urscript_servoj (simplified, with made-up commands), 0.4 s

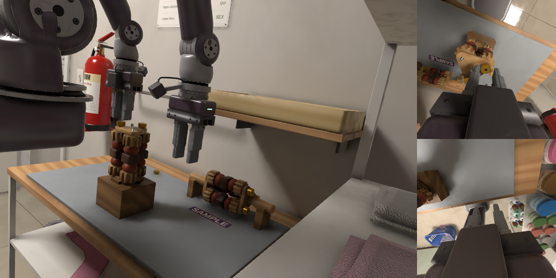R joints 9 5 37 117 1 20 -10, 332 -232 252, 0 0 -100, 0 -100 0, 31. L joints -23 9 32 106 0 33 -148, 368 61 288, 0 0 -100, -16 99 0, 31. Torso joints 865. Base. Camera -109 -621 405, 78 59 -19, 62 -77 14
right: servoj([0.1602, 0.0952, 0.6532, 2.0475, 0.0114, 0.3405, -0.1692])
right: rq_move(171)
left: servoj([-0.3942, 0.1642, 0.5575, 1.8512, 0.0004, 0.5691, -2.5863])
left: rq_move(172)
set_torso([0.865])
set_base([0.000, 0.000, 0.0000])

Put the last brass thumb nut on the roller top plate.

right: servoj([0.1597, 0.0968, 0.6527, 2.0457, 0.0109, 0.3416, -0.1683])
left: servoj([-0.2560, 0.3028, 0.4874, 1.6806, 0.0570, 0.7069, -2.4319])
